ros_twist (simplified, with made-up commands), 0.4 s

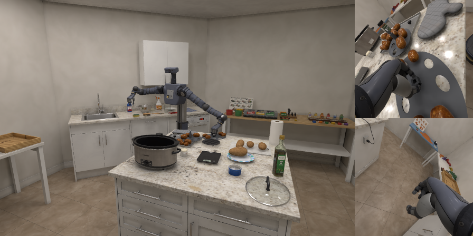R 520 -291 288, 0 -1 -100, 97 26 0, 22, tips 15 21 124, 15 73 126, 7 43 74, -10 40 66, -21 39 59. L 141 727 20, 0 0 -100, -90 44 0, 11, tips 16 -28 124, 15 -64 126, 6 -45 63, -10 -43 56, -22 -42 51. Base. Camera 1972 1981 715, -69 -69 -22, -71 71 0

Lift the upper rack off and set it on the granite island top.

right_twist: {linear: {x: 0.000, y: 0.000, z: 0.000}, angular: {x: 0.00, y: 0.00, z: 0.00}}
right_gripper: {position: 0.022}
right_thumb: {thumb_x: 0.000, thumb_y: 0.000, thumb_z: 0.000}
right_index: {index_x: 0.000, index_y: 0.000, index_z: 0.000}
right_middle: {middle_x: 0.000, middle_y: 0.000, middle_z: 0.000}
right_ring: {ring_x: 0.000, ring_y: 0.000, ring_z: 0.000}
right_little: {little_x: 0.000, little_y: 0.000, little_z: 0.000}
left_twist: {linear: {x: 0.000, y: 0.000, z: 0.000}, angular: {x: 0.00, y: 0.00, z: 0.00}}
left_gripper: {position: 0.025}
left_thumb: {thumb_x: 0.000, thumb_y: 0.024, thumb_z: 0.000}
left_index: {index_x: 0.000, index_y: -0.027, index_z: -0.001}
left_middle: {middle_x: 0.000, middle_y: 0.003, middle_z: 0.011}
left_ring: {ring_x: 0.000, ring_y: 0.004, ring_z: 0.010}
left_little: {little_x: 0.000, little_y: 0.004, little_z: 0.006}
cmd_vel: {linear: {x: 0.000, y: 0.000}, angular: {z: 0.000}}
